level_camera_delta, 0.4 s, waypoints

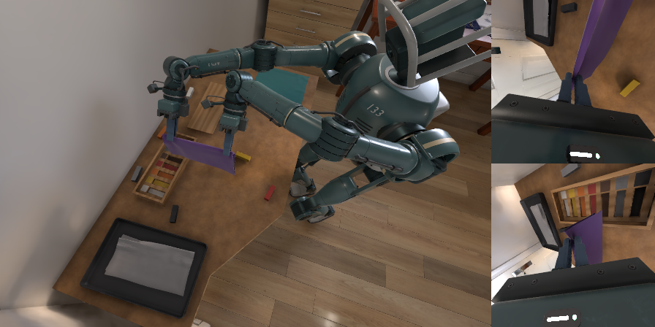R -212 631 440, -16 79 -58, 21 61 77, 8. L -29 625 385, -15 79 -60, 21 62 76, 8. Base. Camera 808, 4 88 48, 100 -5 0

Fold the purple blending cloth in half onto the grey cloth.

R500500500500500500497 L500500500500500500492 B547563500
